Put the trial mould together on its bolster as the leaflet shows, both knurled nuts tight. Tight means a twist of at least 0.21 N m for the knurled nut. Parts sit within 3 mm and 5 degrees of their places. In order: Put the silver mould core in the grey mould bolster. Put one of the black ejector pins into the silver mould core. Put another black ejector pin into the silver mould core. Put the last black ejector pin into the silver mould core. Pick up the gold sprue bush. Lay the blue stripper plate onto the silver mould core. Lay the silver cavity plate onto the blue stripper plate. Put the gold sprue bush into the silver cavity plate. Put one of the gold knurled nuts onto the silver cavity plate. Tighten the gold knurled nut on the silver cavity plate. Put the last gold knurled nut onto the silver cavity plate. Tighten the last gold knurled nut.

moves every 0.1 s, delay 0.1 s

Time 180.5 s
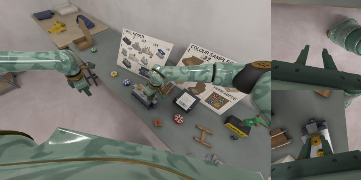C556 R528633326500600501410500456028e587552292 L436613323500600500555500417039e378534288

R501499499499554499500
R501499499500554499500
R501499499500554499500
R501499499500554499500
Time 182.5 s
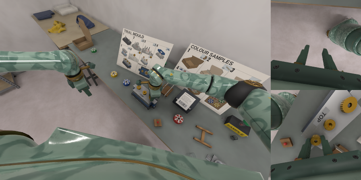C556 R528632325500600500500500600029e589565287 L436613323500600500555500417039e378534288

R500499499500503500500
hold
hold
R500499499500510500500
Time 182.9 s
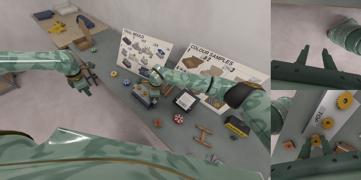C556 R528632325500600500503500600029e589565287 L436613323500600500555500417039e378534288

R500499499500518500500
R500499499500514500500
hold
hold
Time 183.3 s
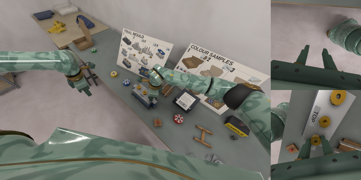C556 R528632325500600500520500598029e589566287 L436613323500600500555500417039e378534288

R500499499499515500500
R500499499499527500500
R500499499500520499500
R500499499500507500500
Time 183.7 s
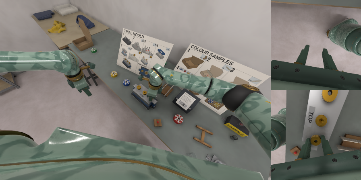C556 R528632325500600500542500591029e588568286 L436613323500600500555500417039e378534288

hold
hold
R501499499500501500512
hold
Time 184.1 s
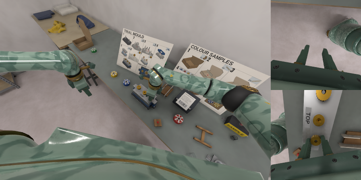C556 R528632325500600500544500590028e588568286 L436613323500600500555500417039e378534288

hold
hold
hold
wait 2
R501487499
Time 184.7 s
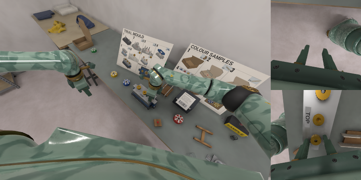C556 R528632325500600500545500589041e589568286 L436613323500600500555500417039e378534288

R505474498
R518469493
R531471488
R539474485
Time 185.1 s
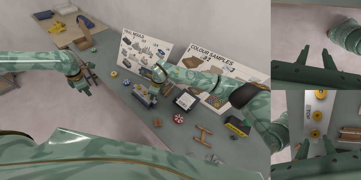C556 R533622323500600501545499589041e598562285 L436613323500600500555500417039e378534288

R542476485499500500500
R542477485
R539478485
R531482488
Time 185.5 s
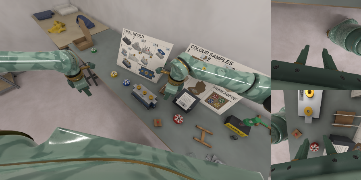C556 R551612317500600501545500589041e613555275 L436613323500600500555500417039e378534288

R522488491
R512494496
hold
hold
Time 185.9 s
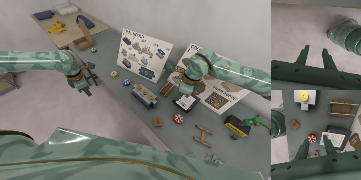C556 R559607314500600500545500589041e618552272 L436613323500600500556500417039e378534288

hold
R500499499
hold
hold
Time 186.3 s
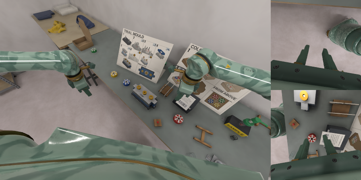C556 R559607314500600500545500589041e618552272 L436613323500600500555500417039e378534288

hold
hold
hold
hold
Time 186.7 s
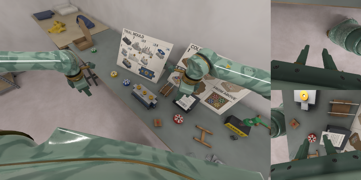C556 R559607314500600500545500589041e618552272 L436613323500600500555500417039e378534288

done
